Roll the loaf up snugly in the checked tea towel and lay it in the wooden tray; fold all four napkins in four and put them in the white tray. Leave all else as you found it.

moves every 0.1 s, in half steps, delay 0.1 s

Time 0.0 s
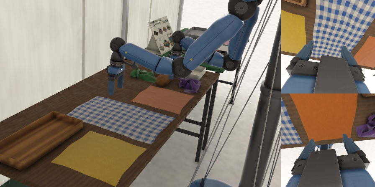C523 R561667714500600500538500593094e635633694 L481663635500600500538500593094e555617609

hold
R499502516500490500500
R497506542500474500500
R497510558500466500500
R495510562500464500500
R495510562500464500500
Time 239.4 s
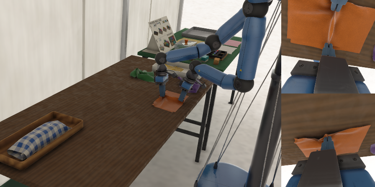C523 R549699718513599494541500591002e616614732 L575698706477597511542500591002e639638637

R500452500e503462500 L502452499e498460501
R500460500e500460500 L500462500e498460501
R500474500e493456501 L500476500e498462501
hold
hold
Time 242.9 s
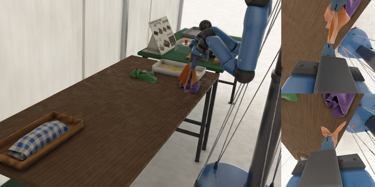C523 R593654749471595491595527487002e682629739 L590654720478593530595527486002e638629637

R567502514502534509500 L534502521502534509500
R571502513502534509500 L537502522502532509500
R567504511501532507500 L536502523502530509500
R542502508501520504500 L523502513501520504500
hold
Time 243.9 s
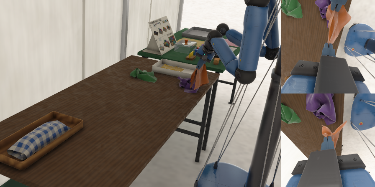C523 R610655752464593501586534461002e706624734 L598655725481591537586534461002e638629634

R503500500
hold
hold
hold
hold
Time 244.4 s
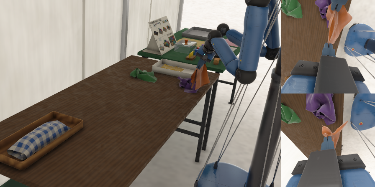C523 R610655752463593501586534461002e706624734 L598655725481591537586534461002e638629634

hold
hold
hold
hold
hold
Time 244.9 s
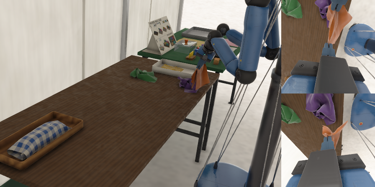C523 R610655752463593501586534461002e706624734 L598655725481591537586534461002e638629634

hold
hold
B500496500
B499490500
B499483500
B499477500
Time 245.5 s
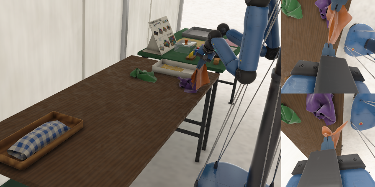C523 R611655754464593501586534461002e708624737 L599655727481591537586534461002e640629638

B499470500
L502500506 B498465500
B498460500
B498456500
B498452500
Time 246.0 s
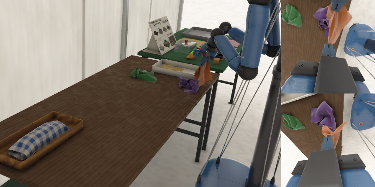C523 R620655771464593501586534461002e716624755 L608655745481591537586534461002e649629656

B498450500
B497448500
B497447500
B497446500
B498447499
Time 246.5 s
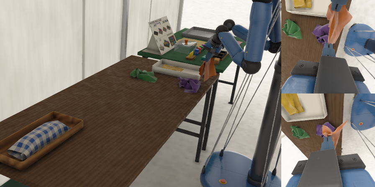C523 R632655797463593501586534461002e729624782 L620655771481591537586534461002e661629683

B498449499
B498453500
B498456500
B498459500
R500498497 B498464500
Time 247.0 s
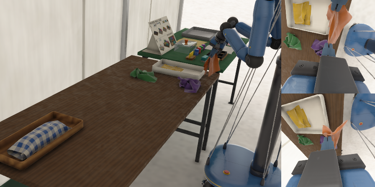C523 R644655822463593501586534461002e740624805 L632655796481591537586534461002e672629706

B498470500
B499476500
B499482500
B500489500
B500495500
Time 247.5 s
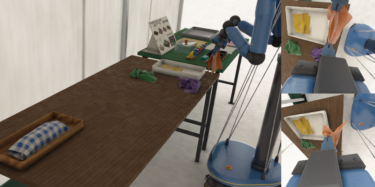C523 R651655835463593500586534461002e746624816 L638655809481591537586534461002e678629717

hold
hold
hold
hold
hold
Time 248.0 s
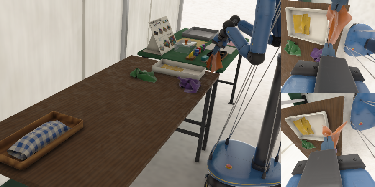C523 R650655835464593501586534461002e746624816 L638655808481591537586534461002e678629717

hold
R500508500e500508500 L500508500e500508500
R499524498e500524500 L499524498e500524500
R500538500e502536499 L499538498e502538499
R500548500e502540499 L500548500e500540497
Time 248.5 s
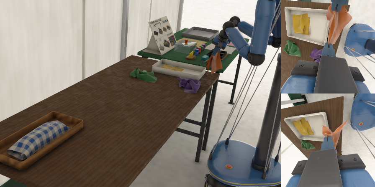C523 R650659835463593501586534461002e746629816 L638659809481591537586534461002e678633717

R500550500e504540499 L500548500e502540496
R501542502e502540499 L500542500e502540499
R501536502e500540500 L500536500e500540500
R500526500e496542501 L500526500e498540504
Re496524501 Le498524504
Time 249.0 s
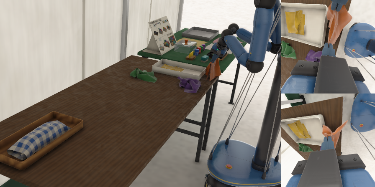C523 R651671835463593501586534461002e746640816 L638671809481591537586534461002e678645717

hold
hold
hold
L502500499
hold
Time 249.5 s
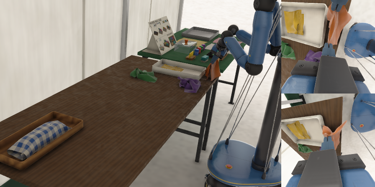C523 R650671835463593501586534461002e746641816 L638671809481591537586534461002e678645718

hold
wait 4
R478502507499500498500 L478502507499500498500
R455502514498500494500 L455504514498500494500
R448504520497500492500 L446506519497500492500
R448508520498500494500 L448508520497500492500
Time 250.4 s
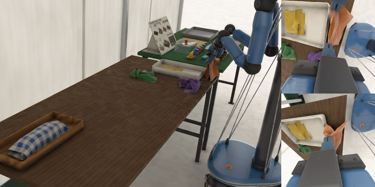C523 R643672838467594499587531461002e735644819 L631672811484592536587530460002e675646724

R452516520497500492500 L452516520497500492500
R456524519495500491500 L456524519495500491500
R459532519495500491500 L459530519495500491500
R459536519497500490500 L461536518495500491500
R462536519497502490500 L461538515495500491500
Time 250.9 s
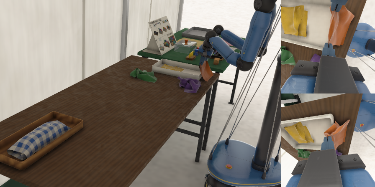C523 R630679843475597496589521460002e718646823 L619679817493595532589520459002e667645735

R465534517495502491500 L464534515495500491500
R467532516495500491500 L467530516495500491500
R468526515494500489500 L468526515495500491500
R468520515495500491500 L467520513495500491500
R468516515497500490500 L465516514495500491500
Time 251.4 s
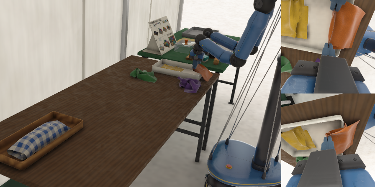C523 R621687847484598491590511459002e704645828 L609688821502596528590510459002e659642744

R467514516497500490500 L467514516495500491500
R465512517495500491500 L467512516495500491500
R467508516495500491500 L465508514495500491500
R468504515497500492500 L468504515495500491500
R482502509499500496500 L481500508
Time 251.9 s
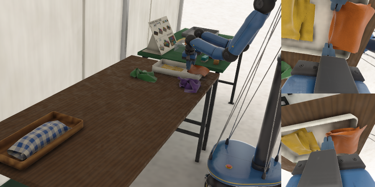C523 R611691851494599487591501459002e690641833 L599691825511597524591500458002e648636753

hold
R502498499500500500500
hold
hold
hold
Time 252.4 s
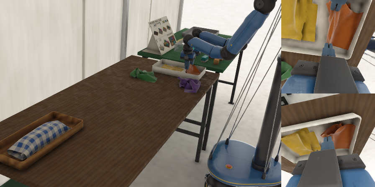C523 R611691852494599487591500459002e689640833 L599690825511597524591500458002e647636754

R498500501 L498502501
R497500500
hold
hold
hold
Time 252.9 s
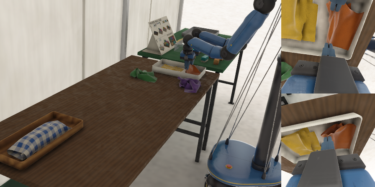C523 R610691852494599487591500459002e689640833 L599691825511597523591500458002e647636754

R486504508498500494500 L485506507498500494500
R471512515495500491500 L470512513495500491500
R465516517494500489500 L465514517494500489500
R468518515495500491500 L468518515494500489500
R476520511495500491500 L475520510495500491500
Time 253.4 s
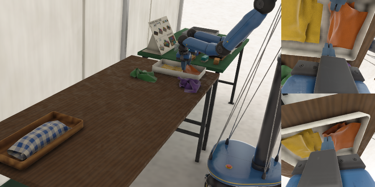C523 R603694855502599484591492459002e678635837 L592694828519596520591490459002e638629761

R483522508495500491500 L481522508497500490500
R485526507497500490500 L485526507497500490500
R486528505497500490500 L488528504495500491500
R492518503 L494518502
hold
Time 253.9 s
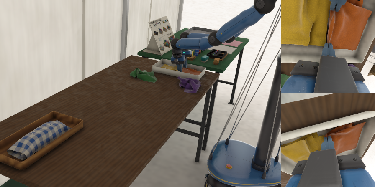C523 R599701857510597480590482460002e667628841 L588701830527595517589482459002e627617769

L502500499
hold
hold
hold
hold
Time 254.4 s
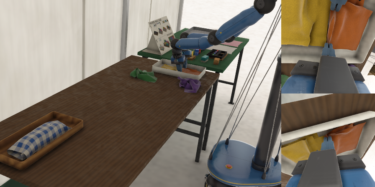C523 R600701857510598480590483459002e668629841 L588701830527595517589482459002e627617769

hold
R503502498 L506500498
R508502497500500500512 L509502495500500500511
R504500499 L503502498
R497500502500500500525 L494500502500500500525
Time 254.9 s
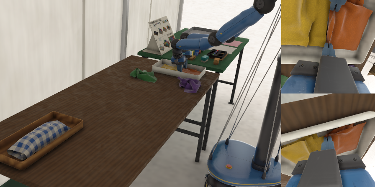C523 R600701856510598480590483459010e668629841 L589701830527595517589482459002e628618769

R488500504 L488498507
R483498508499500498515 L485498507500500500535
R485496507 L486496505
R491492505 L491492505
R496478501 L495478504
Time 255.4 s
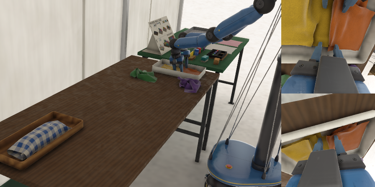C523 R597700858511597480590482460040e664626843 L585701831527595517589482459040e624613772

R500462500 L498462501
R502450499 L502450499
R502446499501498502500 L503446498498500501500
R503452500508492507500 L501452494493492508500
R504462502511484511500 L500462490491484515500
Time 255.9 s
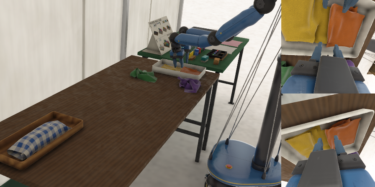C523 R597688858508598483591486461040e667628841 L585688831523596516591484462040e629620768

R507468499514480512500 L507468482489482519500
R513468497515480513500 L510470474488482520500
R519470495515482513500 L515472468489482521500
R521474494515482513500 L518474461490482520500
R522480493515480513500 L521478456489482519500
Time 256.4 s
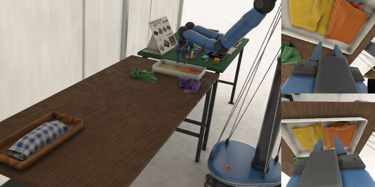C523 R601679857497600497598502478040e677635836 L588680823503600508598499479040e641630761

R522484493514482512500 L521484456489482519500
R515490496509488508500 L514492472493490511500
L505496491
hold
R498502501 L498502501500500500500
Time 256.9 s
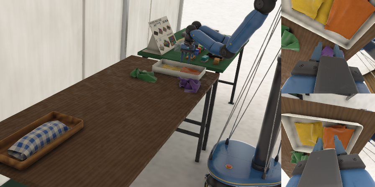C523 R604677856490599504599510488040e684639833 L591677817494600503599507487040e647635757

hold
B500501500
B501507500
L500498500 B502517500
B503529500
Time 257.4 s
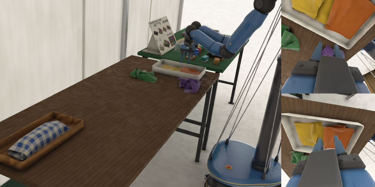C523 R603677854490599503599510488040e682639830 L590677815493600502599507487040e645635754

B503540500
B504550500
B505556500
B506560500
B506561499
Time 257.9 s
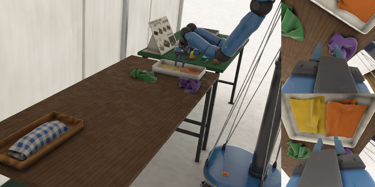C523 R589677829491599504599510488040e669639806 L576677789494600503599507487040e632635729

B506561499
B506557499
B505551500
B504543500
B503535500
